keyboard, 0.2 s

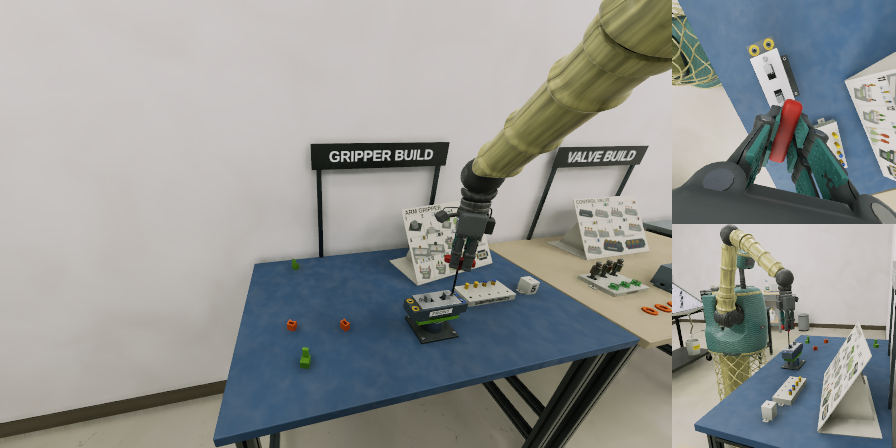R 337 327 520, 0 100 1, 43 -1 90, 19. Base. Camera 559, 0 39 92, 100 0 0

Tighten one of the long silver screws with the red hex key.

> r6 q4 x19
